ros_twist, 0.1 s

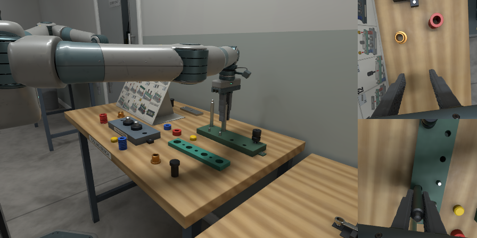R 776 -275 83, 0 0 -100, -100 -6 0, 20. L 473 329 133, 0 0 -100, -100 -6 0, 52. Base. Camera 81 -902 399, 55 76 -33, 81 -59 0

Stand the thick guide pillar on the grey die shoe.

right_twist: {linear: {x: -0.039, y: 0.028, z: 0.160}, angular: {x: 0.00, y: 0.00, z: 0.00}}
right_gripper: {position: 0.000}
left_twist: {linear: {x: 0.000, y: 0.000, z: 0.000}, angular: {x: 0.00, y: 0.00, z: 0.00}}
left_gripper: {position: 0.052}
cmd_vel: {linear: {x: 0.000, y: 0.000}, angular: {z: 0.00}}
